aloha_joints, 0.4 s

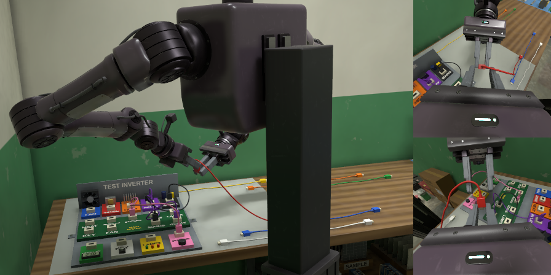R joints 51 76 -97 110 -19 36 30, 338 -145 1015, 1 91 -42, 100 -1 1, 17. L joints 58 39 -94 115 -28 -8 54, 338 -106 1047, 0 -80 -60, -100 1 0, 34. Torso joints 905. Base. Camera -612 840 1442, 66 -71 -23, -74 -67 -5
[1.012, 0.674, -1.633, 2.007, -0.481, -0.133, 0.948, 0.31, 0.882, 1.328, -1.685, 1.916, -0.330, 0.628, 0.524, 0.15, 0.905, 0.000, 0.000, 0.000]

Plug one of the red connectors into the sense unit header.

[0.997, 0.641, -1.638, 1.979, -0.470, -0.145, 0.938, 0.31, 0.882, 1.328, -1.684, 1.916, -0.331, 0.629, 0.526, 0.00, 0.905, 0.000, 0.000, 0.000]
